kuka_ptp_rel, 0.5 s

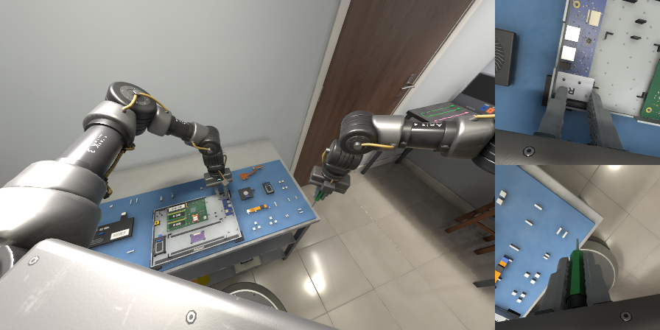R joints 98 21 -110 103 -71 4 0, 506 -160 167, 0 0 -100, -15 -99 0, 16. L joints 92 25 -133 90 -46 12 -172, 501 234 41, -15 -10 -98, -53 85 -1, 25. Torso joints 799. Base. Head 14 48. Camera 126 19 693, 65 16 -74, 24 -97 0

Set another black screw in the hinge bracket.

R: PTP_REL {A1 0.02, A2 0.03, A3 0.01, A4 0.11, A5 -0.01, A6 -0.04, A7 0.07}
R: GRIP(0.0)
L: PTP_REL {A1 0.02, A2 0.04, A3 0.03, A4 0.28, A5 -0.05, A6 -0.16, A7 0.13}
L: GRIP(39.5)
